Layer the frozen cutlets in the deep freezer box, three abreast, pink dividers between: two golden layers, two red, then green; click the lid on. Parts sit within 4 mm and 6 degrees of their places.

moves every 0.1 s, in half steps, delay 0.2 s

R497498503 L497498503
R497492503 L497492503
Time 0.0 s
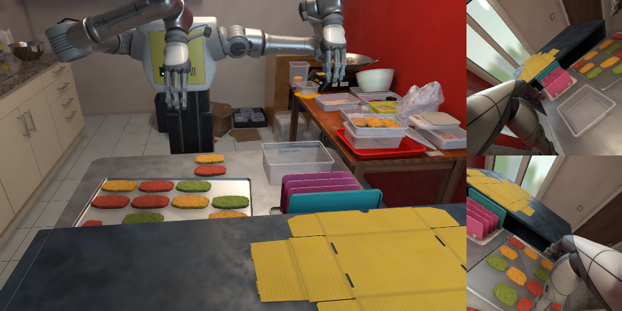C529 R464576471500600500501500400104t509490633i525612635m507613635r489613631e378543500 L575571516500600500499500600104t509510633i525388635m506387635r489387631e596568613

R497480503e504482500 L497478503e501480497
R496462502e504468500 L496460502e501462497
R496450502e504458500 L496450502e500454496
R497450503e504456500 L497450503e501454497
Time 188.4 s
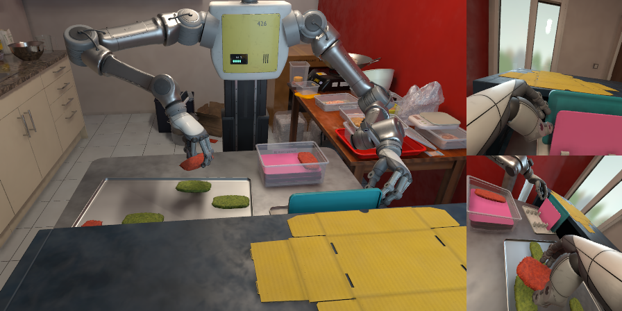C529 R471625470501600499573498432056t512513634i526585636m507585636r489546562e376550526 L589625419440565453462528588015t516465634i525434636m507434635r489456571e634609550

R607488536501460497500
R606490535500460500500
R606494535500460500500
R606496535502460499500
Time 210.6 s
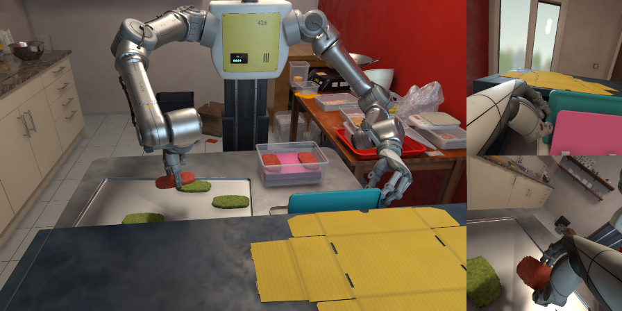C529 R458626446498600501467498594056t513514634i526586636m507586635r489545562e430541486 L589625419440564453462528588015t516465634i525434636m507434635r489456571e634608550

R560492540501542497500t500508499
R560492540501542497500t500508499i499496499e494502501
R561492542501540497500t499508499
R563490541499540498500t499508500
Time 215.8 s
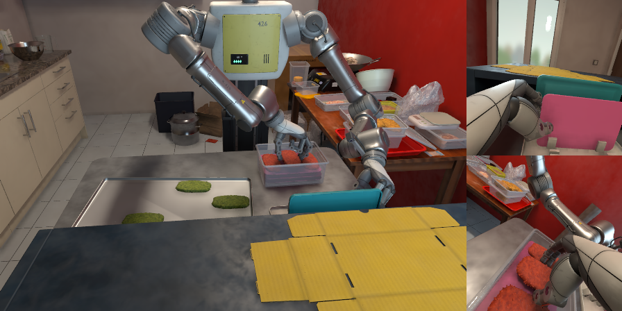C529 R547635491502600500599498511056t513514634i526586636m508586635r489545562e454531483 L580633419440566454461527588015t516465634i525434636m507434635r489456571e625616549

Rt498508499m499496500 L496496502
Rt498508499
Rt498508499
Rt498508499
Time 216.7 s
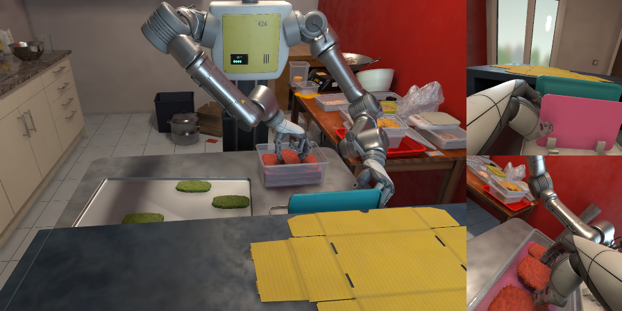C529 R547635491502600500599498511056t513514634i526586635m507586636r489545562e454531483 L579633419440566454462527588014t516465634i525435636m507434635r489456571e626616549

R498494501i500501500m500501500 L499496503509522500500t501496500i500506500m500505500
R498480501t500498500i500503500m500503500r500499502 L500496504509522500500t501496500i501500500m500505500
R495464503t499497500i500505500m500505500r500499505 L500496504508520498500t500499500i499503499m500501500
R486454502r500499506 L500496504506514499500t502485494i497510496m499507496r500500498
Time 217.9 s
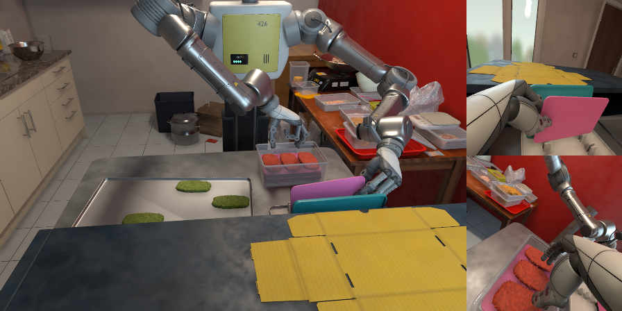C529 R541622490500600500599500511066t512510634i526592636m507592636r489543571e448520485 L579622421432569476484518597000t518455634i525442636m508443634r489456565e645587540

L496460506t505463479r500499497e508474494
R498498501 L495474504t505463479e504484494
L497486503t505463479m497518489r500499499e501490493
L497492503t505463479
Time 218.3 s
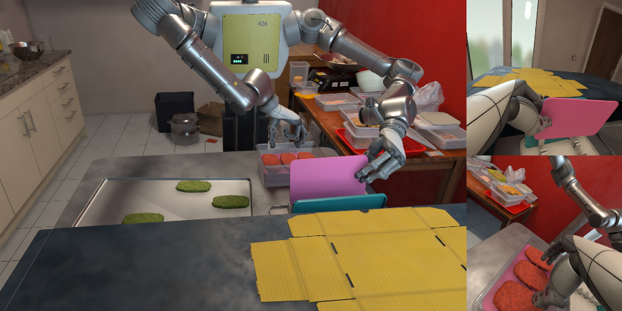C529 R541622490500600500599500511066t512510634i526592636m507592636r489543571e448520485 L579610423432569476484518597000t518456634i528444636m508442635r489455561e649580540

L497494503t505463479
Lt505463479
Lt505463479
R497496503 Lt505463479
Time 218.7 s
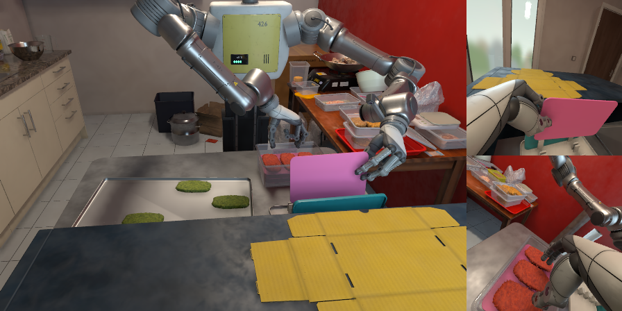C529 R541622490500600500599500511066t512510634i526592636m507592636r489543571e448520485 L579608423432569476484518597000t518456634i528444636m506442635r489454560e649579540

R497484503 Lt505463479
R496470502 Lt505463479m500518490
R498456501 Lt505463479
R499452503 Lt505463479i492520490
R498456505 Lt505463479
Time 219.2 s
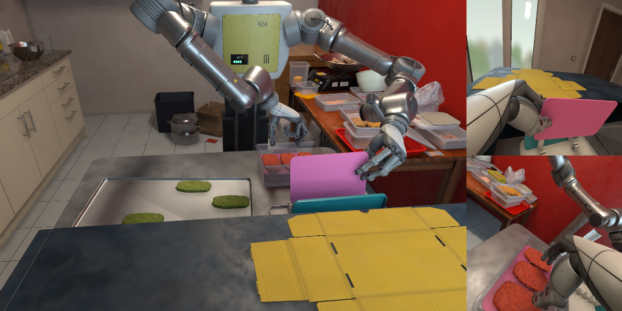C529 R541619490500600500599500511066t512510634i526592636m507592636r489543571e447518486 L579608423432569476484518597000t518456634i528444636m505443635r489454560e649579540

R497464503 Lt505463480
R498478501 Lt505463479
Lt505463479
Lt505463479i492521489
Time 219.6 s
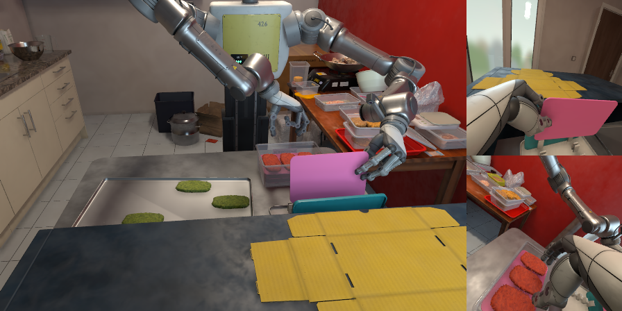C529 R541611490500600500599500511066t512510634i526592636m507592636r489543571e446511488 L579608423432569476484518597000t518456634i528444636m505443635r489454560e649579540

Lt505463479
Lt505463479
R505496506501500497500 Lt505463479
R524490513501500488500 Lt505463479
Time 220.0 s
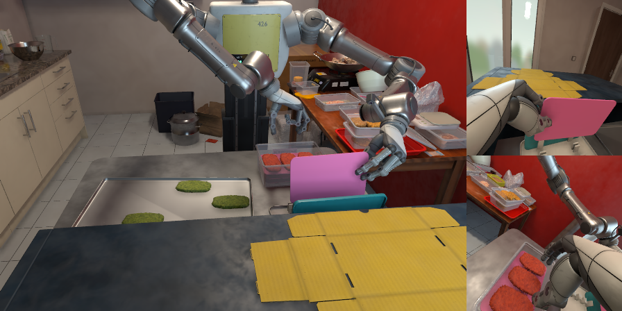C529 R541610490500600500599500511066t512510634i526592636m507592636r489543571e445511488 L579608423432569476484518597000t518456634i527443636m505443635r489454560e649579540

R547480520503504477500 Lt505463479
R569468525505508467500 Lt505463479
R586456524505514458500 Lt504463479
R592444519505522454500e502568486 Lt504463480
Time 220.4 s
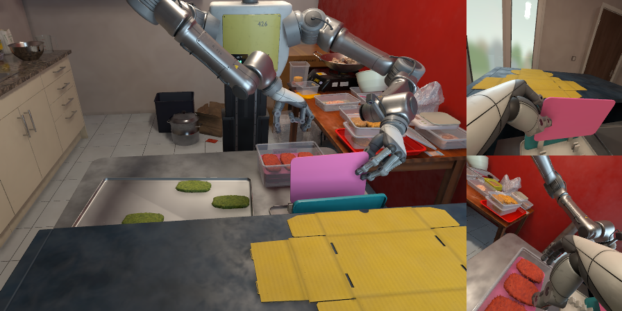C529 R547608492508600501599492510066t512510634i526592636m507592636r489543571e445514487 L579608423432569476484518597000t518456634i527443636m505443635r489454560e649579540

R588436505506532451500e496578486 Lt504463480
R573440486505542458500e494590487 Lt504463480
R553446471506550464500e491604491 Lt504463480
R525466460507556477500e490610493 Lt504463480i493522489
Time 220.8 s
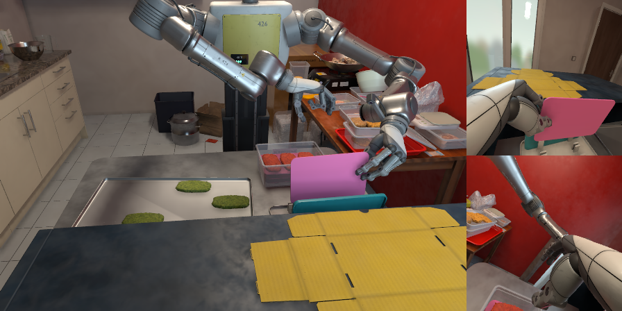C529 R567597495537593501593463495066t512510634i526592636m507592636r489543571e446525484 L579608423432569476484518597000t518456634i527443636m505443635r489454560e649579540

R497492455509558491500e489614501 Lt504463480
R473518460512556508500e494608505 Lt504463480
R451538474515550522500e493602510 Lt504463480
R435554493516540534500e495596513 Lt504463480
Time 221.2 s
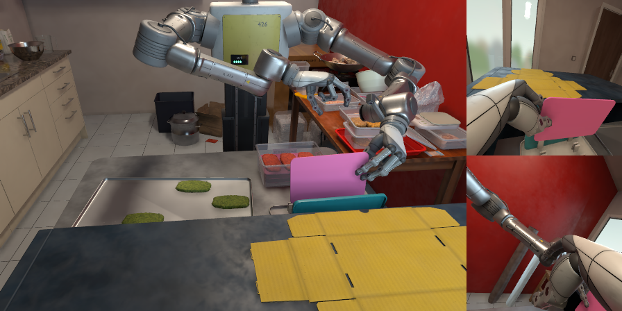C529 R574590487550586490577450460066t512510634i526592636m507592636r489543571e444544483 L579608423432569476484518597000t518456634i527443636m505443635r489454560e649579540

R425560508517530541500e494584516 Lt504463480
R424558522517520543500e497572517 Lt504463480
R428550531517512541500e499560516 Lt504463480
R438540533514504535500e500546513 Lt503463480
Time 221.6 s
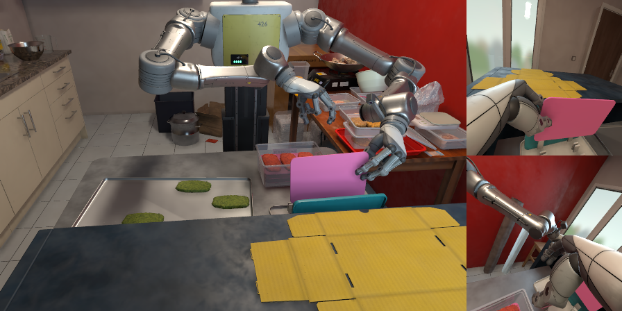C529 R562600484528595489570472434066t512510634i526592636m507592636r489543571e443563486 L579608423432569476484518597000t518456634i527443636m505443635r489454560e649579540

R451528527511500528500e501534511 Lt503463480
R467516520507500519500e501520506 Lt503463480
R484506512 Lt503463480
R494502505502500504500 Lt503463480
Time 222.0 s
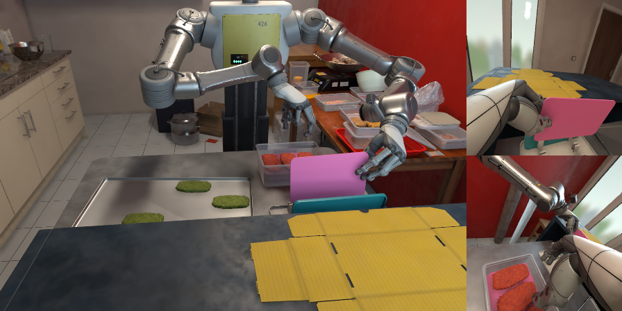C529 R548609490504600499570496429066t512510634i526592636m507592636r489543571e442574489 L579608423432569476484518597000t518456634i527443636m505443635r489454560e649579540

Lt503463480
Lt503463480
Lt503463479i493523488
Rt500499500i499501500m499498499 Lt503463480
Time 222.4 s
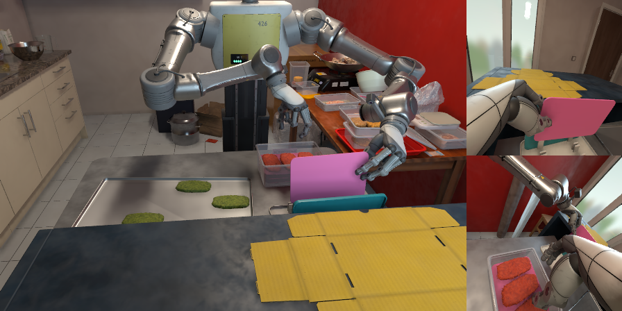C529 R547610491500600500570500429066t512510634i526592636m507592636r489543571e442575489 L579608423432569476484518597000t518456634i527443636m505443635r489454560e649579540

Rt499494501i497507501m498482492 Lt503463480
Rt498487501i494515501m499462473 Lt503463479
Rt497484499i493516499m500462455 Lt503463479
Rt498487498i496511497m498479462 Lt502463479
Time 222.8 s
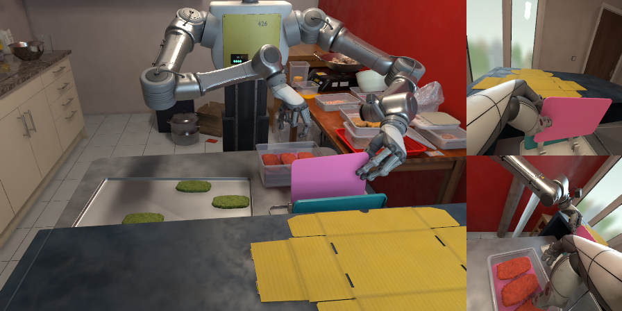C529 R546610491500600500570500429066t512508634i524595636m506585633r489543571e443574489 L579608423432569476484518597000t518456634i525443636m505443635r489454560e649579540

Ri496508497m500492478 Lt502463479
Ri497504498m501498494 Lt502463479m500516490
Rm501499494 Lt502463479
Lt502463480
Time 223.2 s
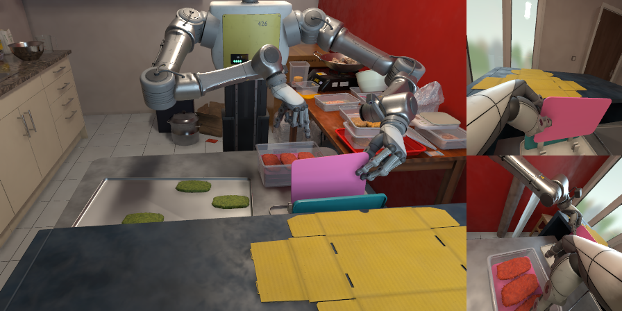C529 R546610491500600500570500429072t509490633i519608636m506548587r489543571e443574489 L579608423432569476484518597000t518456634i525443636m505444635r489454560e649579540

R497510503499504498500 Lt502463480m499516491
R497526503499512498500i500504499 Lt502463480
R497546503497520499500 Lt502463480m499515492
R500562504497526499500 Lt502463480m498514492
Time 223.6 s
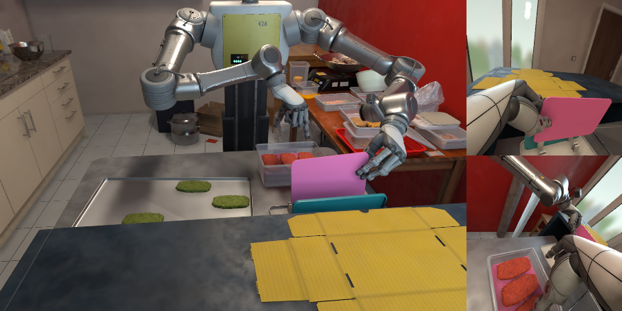C529 R546611491500600500569500428072t509490633i516608636m507547581r489543571e442575490 L579608423432569476484518597000t518456634i525443636m507443635r489454560e649579540

R500570504497524499500 Lt501463480m499516491
R499572503497516499500 Lt501463480m502518489
R497560503e497534517 Lt501463480
R496546502e494520511 Lt501463480m499515492
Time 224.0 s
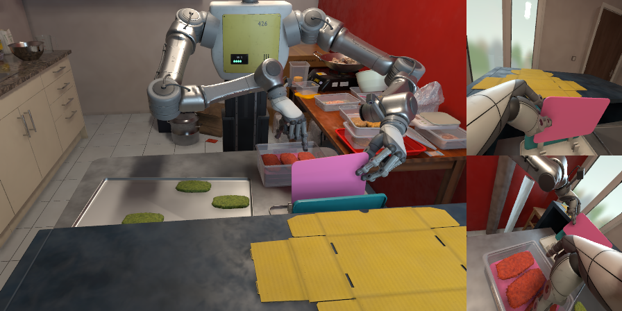C529 R547623491501600499557499418074t509490633i516612634m507547581r489543571e445586494 L579608423432569476484518597000t518456634i525443636m504444635r489454560e649579540

R496530502e494512507 Lt501463480
R498516501 Lt501463480m500516490
R499506503 Lt501463480m502518488
Lt500463480m501518489
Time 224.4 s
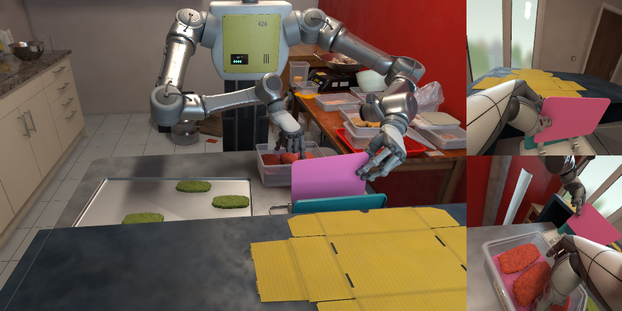C529 R547633491501600498555498416074t509490633i516612634m507547581r489543571e445591497 L579608423432569476484518597000t518456634i525443636m502444635r489454560e649579540

Lt500463480m499514492
Lt500463480m498513493
Lt500463480m497512493
R499504503502500499500 Lt500463480m498514492
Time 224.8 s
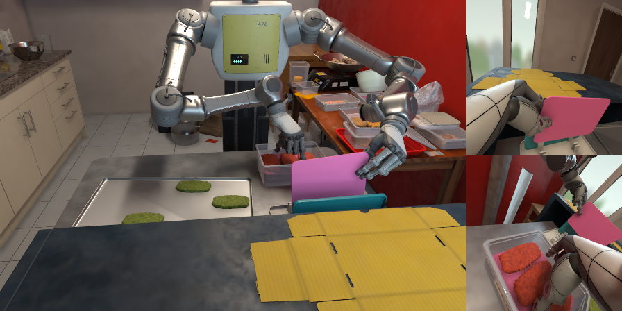C529 R547634491501600498555498416074t509490633i516612634m507547581r489543571e445592497 L579608423432569476484518597000t518456634i525443636m508444635r489454560e649579540

R502512504503498501500 Lt500463480m500516490
R500516504 Lt500464480m498515492
R499514503 Lt500463480m498514493
R498512501 Lt500463480m497513493
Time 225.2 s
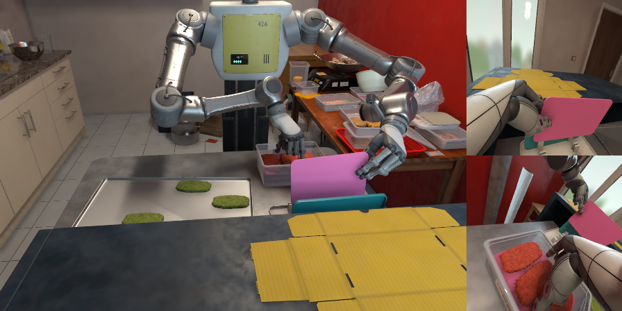C529 R547635491501600499555499416074t509490633i516612634m507547581r489543571e445593497 L579608423432569476484518597000t518456634i525443636m508443635r489454560e649579540

R498510501 Lt500463480m496512493
R499506503 Lt500463480m496513493
Lt500464480m498515491
R501500502 Lt500464480
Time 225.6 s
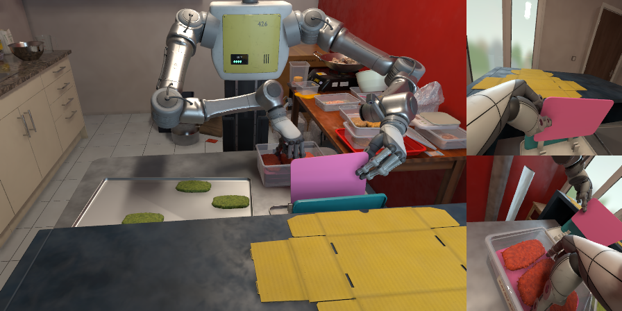C529 R547639491500600499555499417074t509489633i516612634m507547581r489543571e445594498 L579608423432569476484518597000t518456634i525443636m508443635r489454560e649579540

R503500501t500501500 Lt500464480m500517490
Lt500463480m502519488
R503500503 Lt499463480m502518489
Lt499463480m499515491
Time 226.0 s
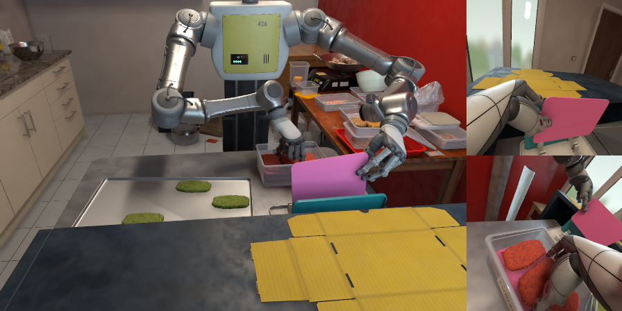C529 R548639491500600499556499417074t509489633i516612634m507547581r489543571e445594498 L579608423432569476484518597000t518456634i525443636m503444634r489454560e649579540

Rt500502501 Lt499463480m499514492
Ri501501500 Lt499464480
Rt501503501 Lt499464480m499515492
Lt499463480m502518489
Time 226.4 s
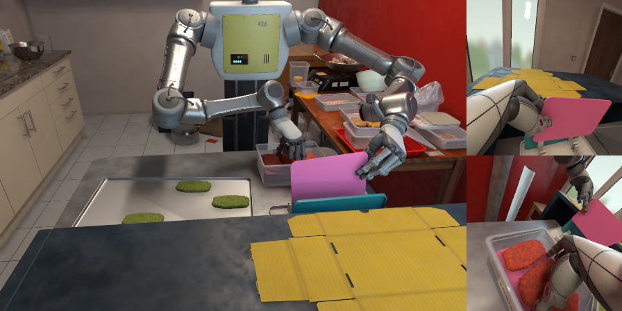C529 R548639491500600499555499417074t509489632i516612634m507547581r489543571e446594498 L579608423432569476484518597000t518456634i525443636m508443635r489454560e649579540

Lt499463480
R498496501 Lt498464480m500515491
R498482501 Lt498464480m499514492
R496466502t500503501 Lt498464480m500516491
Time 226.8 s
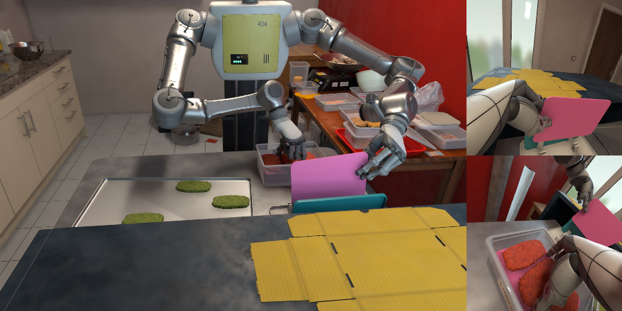C529 R548639491500600499556499417074t509489633i516612634m507547581r489543571e446594498 L579608423432569476484518597000t518456634i525443636m507444635r489454560e649579540

R495448503t500500501e499470483 Lt498463480m502519489
R489440501t500499500e497462479 Lt498463480m503518488
R489442501 Lt498463480m500516491
R489456501t500499500 Lt497463480m499513493
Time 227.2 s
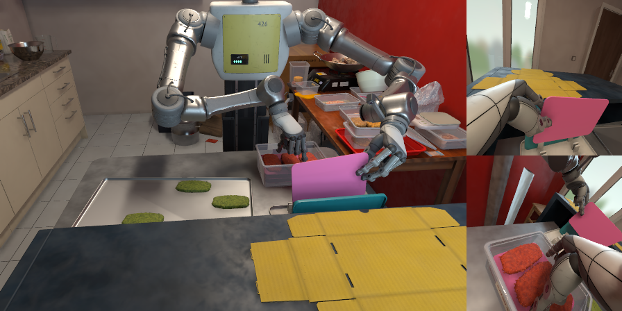C529 R548633491501600499555499417072t509492634i517612634m507547581r489543571e446591496 L579608423432569476484518597000t518456634i525443636m505444635r489454560e649579540

R494470501 Lt497463480m498512493
R496482502 Lt497463480m498512493
Ri499500500 Lt497464480m499515492
Lt497464480
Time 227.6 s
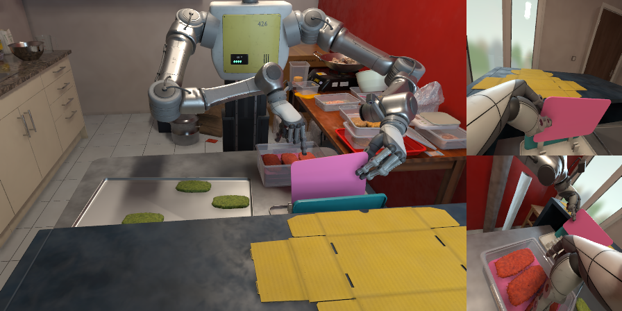C529 R546623491501600499555499417073t509490633i517612634m507547581r489543571e445586494 L579608423432569476484518597000t518456634i525443636m506443635r489454560e649579540

Lt497464480m497513493
Lt497464480
Lt497464480m499516491
Ri501500500m500500501 Lt497464480m501518489
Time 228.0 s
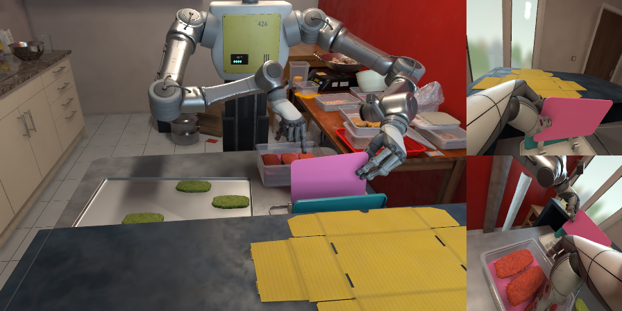C529 R546623491500600499555499417073t509490633i516612634m507547581r489543571e445585493 L579608423432569476484518597000t518456634i525443636m506443635r489454560e649579540

Ri504500500m499502516 Lt497464480m500517490
Ri507500500m498516538 Lt497464480m498514492
Ri507501501m499550549 Lt497464480m498513493
Ri505501501m501560534 Lt496464480m498514492
